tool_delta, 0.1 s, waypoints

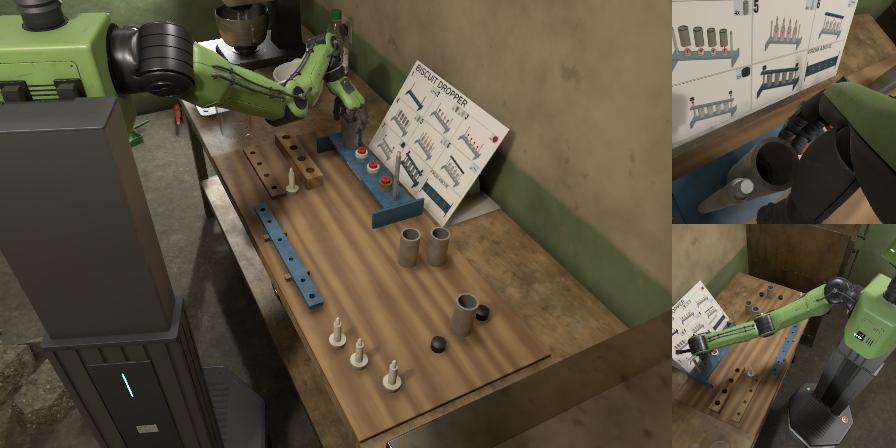R 37 818 1356, -11 99 11, 81 16 -57, 62, tips 14 10 124, 23 88 126, 6 85 125, -10 41 61. Base. Camera 969, 0 66 75, 100 0 0

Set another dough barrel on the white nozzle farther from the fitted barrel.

R500500500500500500501t500499500i501498500m500500500r500500504 B500500500
